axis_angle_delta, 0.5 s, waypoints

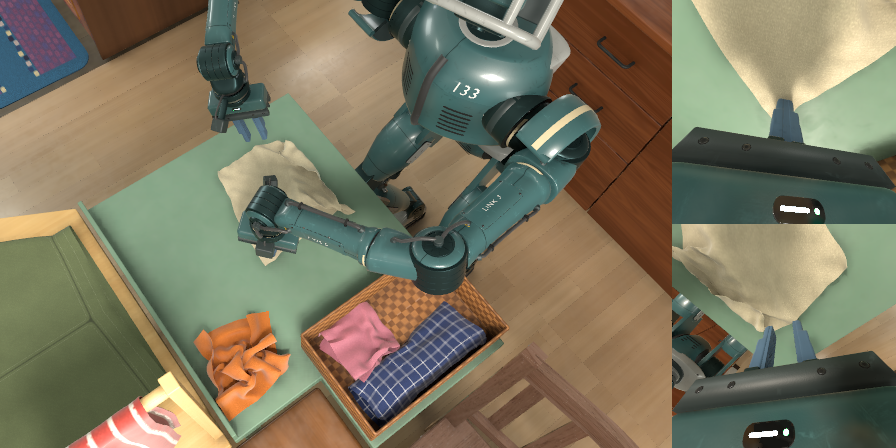R 386 -217 66, -14 23 -96, 78 -57 -25, 25. L 498 -4 14, 0 -5 -100, -65 76 -4, 0. Base. Camera 734 437 1212, -28 -31 -91, -79 61 4

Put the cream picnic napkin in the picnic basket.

right position: 1.0 5.5 -2.1; rotation: -0.60 0.17 -0.78 11.0; gripper: 0.0
left position: 0.0 0.1 -0.3; rotation: -0.23 0.97 0.07 0.2
base: 0.0 0.0 0.0
